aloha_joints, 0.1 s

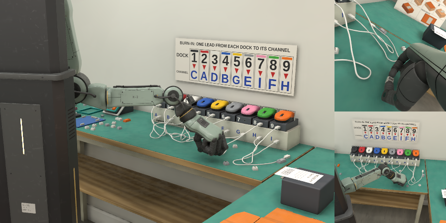R joints 77 2 89 -13 -54 43, 197 -524 15, 22 -8 -97, -35 -94 0, 5, tips 23 38 129, 24 69 131, 8 54 76, -13 51 67. Torso joints 735. Base. Camera -1298 -672 552, 95 20 -24, 21 -98 0
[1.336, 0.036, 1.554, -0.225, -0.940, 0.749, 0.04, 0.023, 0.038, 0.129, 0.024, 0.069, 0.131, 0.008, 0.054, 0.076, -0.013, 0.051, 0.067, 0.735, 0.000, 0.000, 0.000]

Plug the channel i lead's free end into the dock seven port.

[1.388, 0.032, 1.559, -0.060, -0.910, 0.482, 0.00, 0.023, 0.045, 0.126, 0.025, 0.063, 0.128, 0.008, 0.053, 0.076, -0.013, 0.051, 0.068, 0.735, 0.000, 0.000, 0.000]
